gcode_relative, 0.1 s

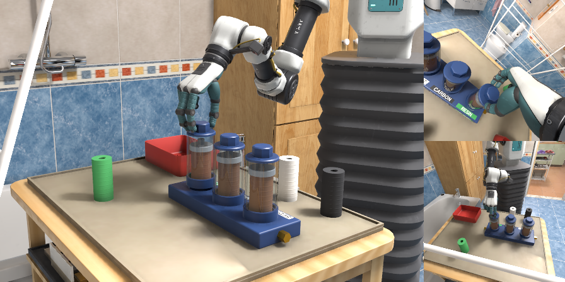R 499 -341 995, 1 1 -100, 92 -40 1, 48, tips 15 15 125, 24 78 125, 6 79 126, -10 40 65, -21 39 59. Base. Camera 1510 112 1244, -89 -38 -25, -39 92 0

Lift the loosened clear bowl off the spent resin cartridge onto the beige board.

G91 G1 X-0.4 Y0.1 Z0.2 A0.1 B0.2 C-11.2 S46.8
M100 (thumb) -0.1 2.4 -0.2
M100 (index) 0.0 -2.7 0.0
M100 (middle) 0.1 -2.7 0.1
